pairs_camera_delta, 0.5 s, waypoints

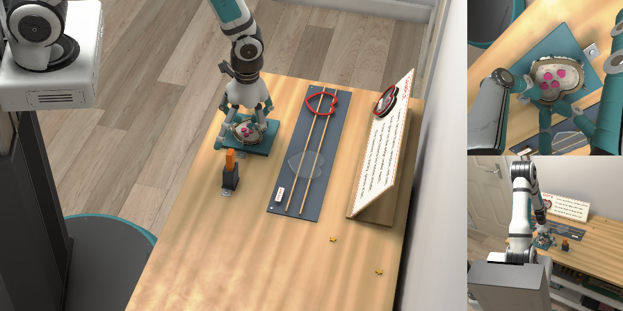R 32 -80 1815, 1 71 70, 95 22 -23, 23, tips 0 -20 133, 112 -37 129, 12 16 133, -12 16 133, -113 -36 129. Base. Camera 1273, -1 -71 -70

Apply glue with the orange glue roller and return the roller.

position x=+0 y=-3 z=-3 rotation rx=-0.1 ry=-3.2 rz=-3.1 grip=+4 thumb thumb_x=+0 thumb_y=-3 thumb_z=+2 index index_x=+0 index_y=+0 index_z=+0 middle middle_x=+2 middle_y=+3 middle_z=+2 ring ring_x=-2 ring_y=+2 ring_z=+2 little little_x=+0 little_y=+0 little_z=+0 | base forward=+0 left=+0 turn_left=+0.0
